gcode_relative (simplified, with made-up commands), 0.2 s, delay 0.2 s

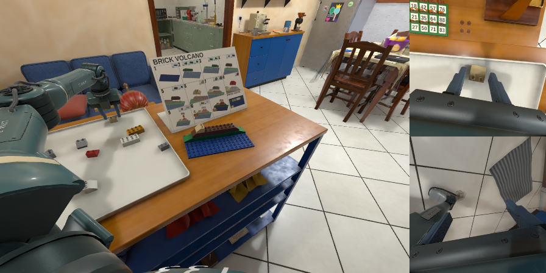R 6 -339 481, -43 0 -90, -69 -64 33, 110. L 455 729 896, 14 21 -97, 81 -59 -1, 46. Base. Head 30 39. Camera 103 43 1294, 67 39 -63, 50 -86 0

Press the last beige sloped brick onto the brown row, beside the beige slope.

T2 G91 G1 X0.1 Y-0.6 Z-1.1
